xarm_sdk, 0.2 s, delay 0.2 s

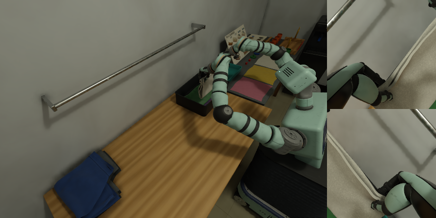R 677 -124 1049, 14 1 -99, 98 11 14, 5, tips 13 25 105, 18 44 106, 3 43 107. L 671 107 1051, 14 -1 -99, -98 11 -14, 5, tips 14 -25 105, 18 -42 105, 4 -42 107. Base. Camera 213 902 1644, 54 -50 -68, -73 -67 -9
right.set_servo_cartesian([676.8, -124.3, 1049.2, 172.2, 0.2, 96.2])
right.set_gripper_position(57)
right.move_thumb(12.5, 25.5, 104.6)
right.move_index(18.3, 43.7, 106.0)
right.move_middle(3.5, 43.3, 106.6)
left.set_servo_cartesian([670.8, 106.5, 1051.2, -171.9, 0.2, -96.1])
left.set_gripper_position(49)
left.move_thumb(13.6, -24.6, 105.2)
left.move_index(18.4, -41.7, 105.4)
left.move_middle(4.0, -42.2, 106.6)
base.move(0.0, 0.0, 0.0)

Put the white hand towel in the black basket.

right.set_servo_cartesian([682.7, -136.3, 1010.3, 172.7, -0.2, 96.2])
right.set_gripper_position(6)
right.move_thumb(16.4, 58.4, 89.6)
right.move_index(15.3, 21.3, 94.4)
right.move_middle(4.5, 30.0, 99.2)
left.set_servo_cartesian([671.0, 95.2, 1011.6, -172.7, 0.1, -95.7])
left.set_gripper_position(0)
left.move_thumb(17.2, -59.9, 89.1)
left.move_index(14.6, -20.4, 93.9)
left.move_middle(4.2, -28.5, 99.2)
base.move(0.0, -0.2, 0.0)
